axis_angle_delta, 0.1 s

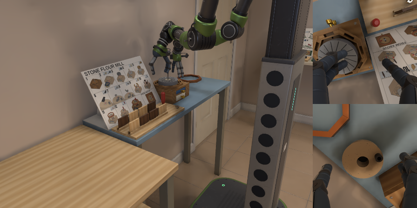R 595 -262 915, -2 0 -100, -82 57 1, 126, tips 0 -75 145, 12 75 146, -12 74 146. L 516 29 1007, 2 3 -100, 37 93 3, 68, tips 0 43 145, 12 -42 147, -12 -42 147. Base. Camera -346 1155 1387, 58 -72 -38, -79 -61 -3

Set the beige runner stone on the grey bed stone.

right position: 1.9 1.2 -2.1; rotation: 0.08 -0.14 0.99 6.6; thumb: 0.0 0.0 0.0; index: 0.0 0.0 0.0; middle: 0.0 0.0 0.0
left position: -2.7 7.4 -1.6; rotation: -0.05 0.01 1.00 10.0; thumb: 0.0 0.0 0.0; index: 0.0 0.0 0.0; middle: 0.0 0.0 0.0
base: 0.0 0.0 0.0
